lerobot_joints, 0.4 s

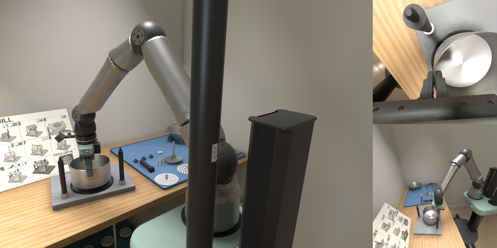R joints -6 34 16 106 -13 41 -39, 516 156 112, -1 0 -100, 92 -38 -1, 4. Torso joints 589. Base. Camera -353 437 567, 72 -63 -29, -65 -76 2
{"j1.pos": -5.6, "j2.pos": 34.4, "j3.pos": 15.9, "j4.pos": 106.5, "j5.pos": -13.2, "j6.pos": 41.1, "j7.pos": -38.7, "grip.pos": 4, "t1.pos": 589.5, "forward.pos": 0.0, "left.pos": 0.0, "turn_left.pos": 0.0}

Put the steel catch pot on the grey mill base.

{"j1.pos": -6.2, "j2.pos": 34.9, "j3.pos": 15.3, "j4.pos": 107.1, "j5.pos": -14.0, "j6.pos": 39.6, "j7.pos": -38.0, "grip.pos": 0, "t1.pos": 589.6, "forward.pos": 0.0, "left.pos": 0.2, "turn_left.pos": 0.0}
